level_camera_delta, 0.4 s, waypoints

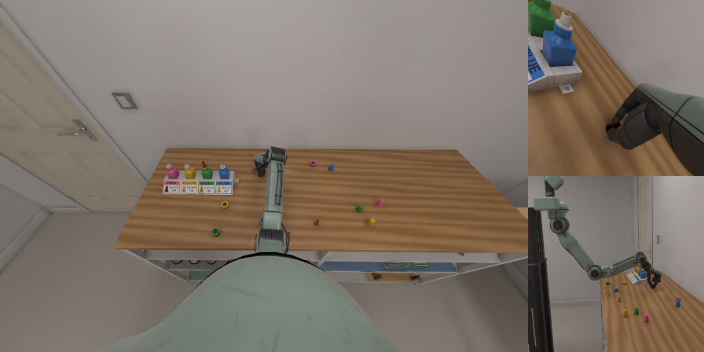R -19 735 631, 0 100 0, -42 0 91, 0, tips 19 44 148, 21 74 150, 8 53 83, -13 48 74. Base. Head 5 50. Camera 758, 0 77 64, 100 0 0

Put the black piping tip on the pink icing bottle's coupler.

R490482499500500500499t501508498i501491497m500500494r500501496 E501500
